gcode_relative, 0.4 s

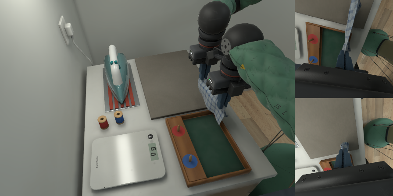R 601 -216 120, 0 0 -100, -100 -2 0, 2. L 597 -74 119, 0 0 -100, -100 -2 0, 2. Base. Camera 867 287 566, -8 -70 -71, -98 18 -6

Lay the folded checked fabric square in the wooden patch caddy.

T1 G91 G1 X-2.4 Y89.9 Z-3.3 A0.0 B0.0 C0.0 S1.2
T2 G91 G1 X-2.2 Y89.3 Z-3.1 A-0.2 B-0.1 C-0.5 S0.2
